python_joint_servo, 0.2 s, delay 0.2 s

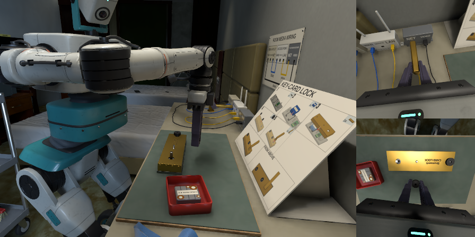R joints 93 12 -86 86 -88 94 -113, 459 -5 79, 0 0 -100, -12 99 0, 25. L joints 108 92 -104 135 -117 75 61, 435 401 104, 55 14 -82, 26 -97 0, 21. Torso joints 235. Base. Camera 609 -606 344, -32 90 -30, 94 35 4
right.servo_j([1.616, 0.213, -1.509, 1.499, -1.531, 1.643, -1.972])
right.gripper.move(0.025)
left.servo_j([1.888, 1.609, -1.814, 2.349, -2.046, 1.311, 1.058])
left.gripper.move(0.021)
torso.move(0.235)
base.move(0.000, 0.000, 0.000)

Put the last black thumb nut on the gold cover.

right.servo_j([1.616, 0.253, -1.497, 1.652, -1.522, 1.651, -2.134])
right.gripper.move(0.016)
left.servo_j([1.889, 1.610, -1.814, 2.350, -2.047, 1.312, 1.059])
left.gripper.move(0.012)
